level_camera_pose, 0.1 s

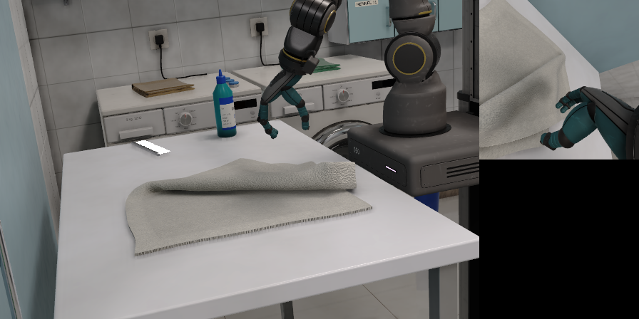R 64 271 1116, 25 96 11, -92 21 33, 50, tips 13 8 104, 18 70 105, 4 71 105. Camera 374, -3 28 96, 99 10 0
R516568529525596511408521533050t500500500i500500500m500500500

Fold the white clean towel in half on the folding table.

R508568538524596514403525496050
